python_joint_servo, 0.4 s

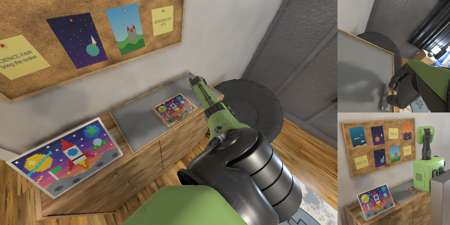R joints 28 43 46 -81 89, 423 -652 50, 0 0 -100, -39 -92 0, 18, tips 15 31 124, 24 63 125, 6 63 126, -10 40 66. Torso joints 914. Base. Head -40 52. Camera 108 -49 712, 47 -39 -79, -64 -77 0
arm.servo_j([0.489, 0.749, 0.800, -1.420, 1.559])
arm.gripper.move(0.018)
arm.move_thumb(0.015, 0.031, 0.124)
arm.move_index(0.024, 0.063, 0.125)
arm.move_middle(0.006, 0.063, 0.126)
arm.move_ring(-0.010, 0.040, 0.066)
torso.move(0.914)
base.move(0.000, 0.000, 0.000)
head.move(-0.696, 0.908)

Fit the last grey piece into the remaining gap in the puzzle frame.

arm.servo_j([0.502, 0.735, 0.734, -1.358, 1.562])
arm.gripper.move(0.009)
arm.move_thumb(0.015, 0.036, 0.124)
arm.move_index(0.024, 0.058, 0.125)
arm.move_middle(0.006, 0.058, 0.125)
arm.move_ring(-0.010, 0.040, 0.067)
base.move(0.000, 0.000, -0.001)
